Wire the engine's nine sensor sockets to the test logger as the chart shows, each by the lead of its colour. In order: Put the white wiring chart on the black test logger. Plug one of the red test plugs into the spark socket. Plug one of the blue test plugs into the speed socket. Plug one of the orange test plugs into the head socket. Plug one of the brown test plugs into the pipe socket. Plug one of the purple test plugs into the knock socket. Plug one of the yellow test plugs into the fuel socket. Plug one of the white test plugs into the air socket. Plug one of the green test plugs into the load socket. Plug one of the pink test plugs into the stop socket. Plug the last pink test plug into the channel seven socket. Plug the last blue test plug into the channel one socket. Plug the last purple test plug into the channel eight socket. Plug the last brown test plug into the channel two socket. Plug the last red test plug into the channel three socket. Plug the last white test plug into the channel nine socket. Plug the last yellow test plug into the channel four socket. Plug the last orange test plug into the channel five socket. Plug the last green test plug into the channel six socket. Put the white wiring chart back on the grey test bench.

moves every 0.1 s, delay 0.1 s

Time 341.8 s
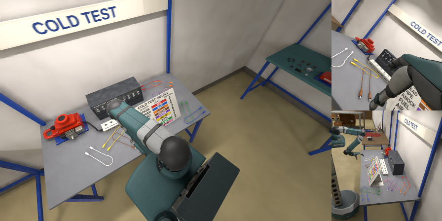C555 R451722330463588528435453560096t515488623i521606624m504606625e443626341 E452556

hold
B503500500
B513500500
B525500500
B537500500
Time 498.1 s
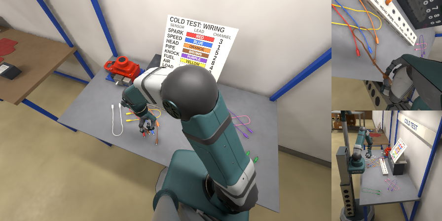C561 R476661309485571431568558545001t516535605i520558608m507545563e511546288 E521561

R513448506505468521500
R514447506506466518500
R514444507507464515500
R515443507508464513500t503513494i502485490
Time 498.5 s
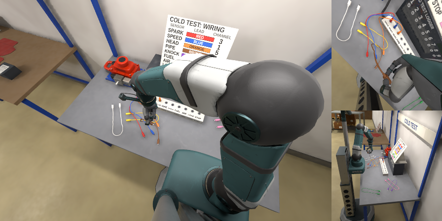C561 R482639312497574432519567572001t516535606i519558609m507545563e529532273 E521561

R516442507509463511500t503508496i501489492m500501499
R516442507510463508500
R515446507510465506500t502510495i503488492
R514451506510469503500t501512494i503487491
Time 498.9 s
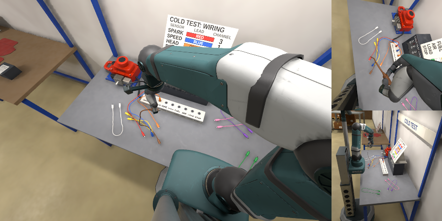C561 R490614316518584449468555578002t519534606i518557608m507546562e544526258 E521561

R513457505509473502500t501514493i503485490m500500501
R512462504508476501500t501515492
R513469502507478499500t501513494i503486491
R514475501505480498500t500509496i501489493m500500499
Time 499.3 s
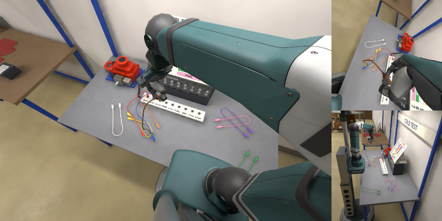C561 R496596319532590471438543566002t519535606i519557608m507546563e552525248 E521561

R517480500503483497500t500505498i501492495
R519485498502485496500
R518493497500490496500
R517499497498494496500m500500501
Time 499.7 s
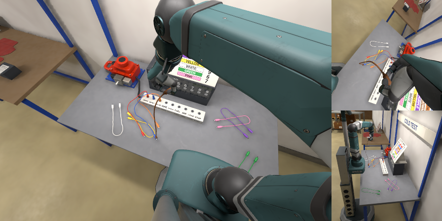C561 R504589319541590484425543551002t519534606i519557608m507546562e556526243 E521561

R516502497497495496500
R516502497497495496500
R516501496498495497500
R516501496498496497500
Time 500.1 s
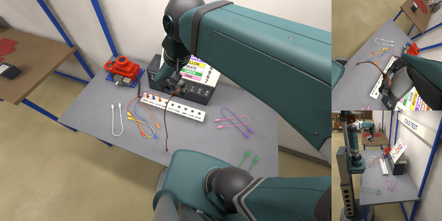C561 R511589317547587484424549543003t519534606i519557608m507546563e556526241 E521561

R515502496497496497500
R515502497497496497500
R513501498497496497500
R509500498
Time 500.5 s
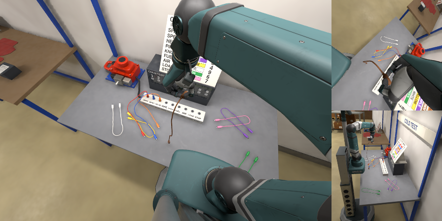C561 R517590316551584484424553537003t519534606i519557608m507546563e557526239 E521561

R505500499499499499500
hold
hold
hold
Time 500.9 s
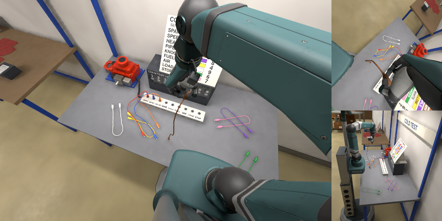C561 R519590315553583484424555534003t519534606i519557608m507546563e557526239 E521561

hold
hold
hold
R500510500
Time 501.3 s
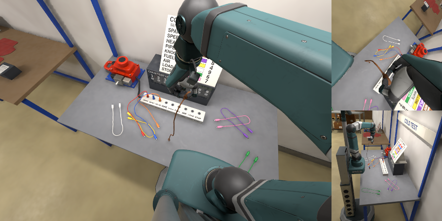C561 R519590315553583483424555534003t519534606i519557608m507546563e557526239 E521561

R500521501
R497532505501502501500
R492540512503506502500t499507497
R486543523505511504500
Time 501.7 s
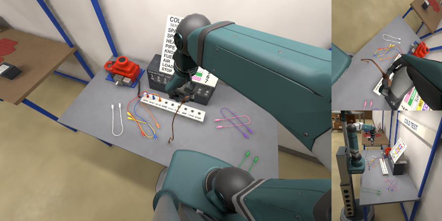C561 R518600317551584483424554537003t519534606i519557608m507546563e556526241 E521561

R481542531507514506500t500508496i502490494
R480537533508517507500t500510495i502488492
R482532531509519509500t501512494i502487491
R485528529510521511500t501513493i501486490
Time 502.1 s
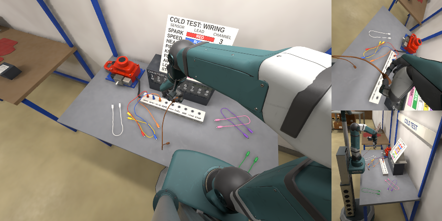C561 R510618329540589480431544557002t517534606i522557608m507546563e550525251 E521561

R487527527510522512500t503514493i499485490
R488527526510523513500i500485489
R489527525509524515500
R490526523509524517500
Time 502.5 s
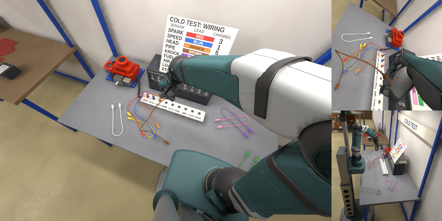C561 R504630341518597483448524582002t517535605i519557608m507546563e546526259 E521561

R491526522509524518500
R493526521509523519500
R494525520508522519500
R495525520508521520500
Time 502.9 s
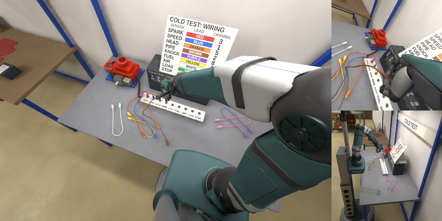C561 R499641351488599493476504597002t517535605i520557608m507546563e543528267 E521561

R495525520508521521500
R497525520508520522500
R498524520507519523500
R500523520507518523500
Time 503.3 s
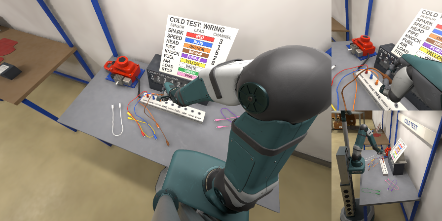C561 R496651360459591511506491599002t517535605i520557608m507546563e538532280 E521561

R502523519506517523500
R504521518506515523500
R506520518506514523500
R509520518506514524500
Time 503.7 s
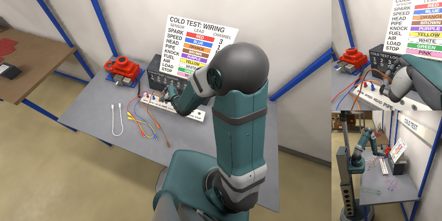C561 R495660368436571530533490594002t517535605i520557608m507546563e533543297 E521561

R510522519506513525500
R510530518506511523500
R509538516505509519500
R506542509503505512500
